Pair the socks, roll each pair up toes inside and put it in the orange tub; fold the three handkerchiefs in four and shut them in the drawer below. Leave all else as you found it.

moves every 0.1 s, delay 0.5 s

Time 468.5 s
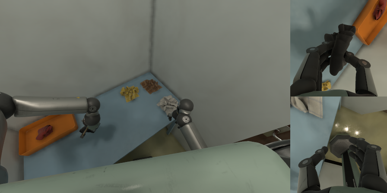C555 R557684325500600500585500448057t500462645i523536647m500536647r477536647e576638240 L409679319454587518419450532014t500515644i523486646m500483647r477487646e387573292 E491554

L520499508500504500500 B505502523
L519499507500504500500 B505502522
L520499506501505500500 B505502522
L519500505501505500500 B505502522
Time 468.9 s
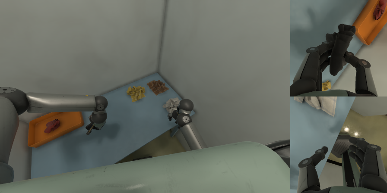C555 R557684325500600500585500448057t500462645i523535647m500536647r477536647e576638241 L417679323455587521422450537014t500515644i523486646m500483647r477487646e392574296 E491554

L518500505500504500500 B504502521
L518499505500504500500 B504502520
L518499504500504500500 B504502520
L517499504500504500500 B504502519
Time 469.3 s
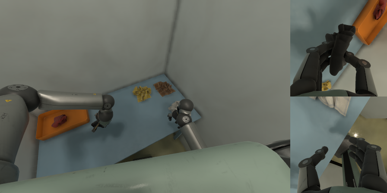C555 R557684325500600500585500448057t500462645i523536647m500536647r477536647e576638240 L426679328457587525425450544014t500515644i523486646m500483647r477487646e399575300 E491554

L517499504500504500500e514498507 B504502518
L516499503500504500500 B504502517
L515499502500504500500 B504502517
L514499502500503500500 B503501517
